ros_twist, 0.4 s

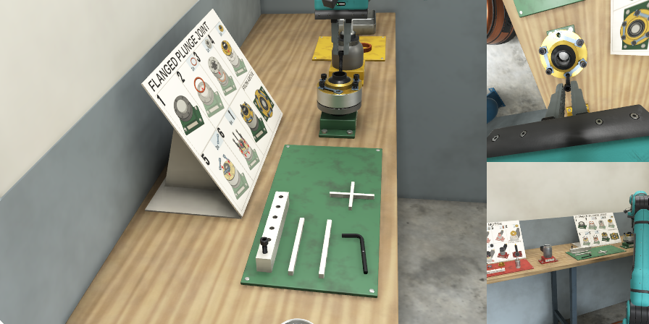R 605 -547 972, 0 0 -100, 100 -9 0, 12. Camera 654 687 1427, 13 -85 -51, -99 -11 -8

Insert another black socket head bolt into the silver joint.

twist: {linear: {x: -0.001, y: -0.002, z: -0.068}, angular: {x: 0.00, y: 0.00, z: 0.00}}
gripper: {position: 0.000}
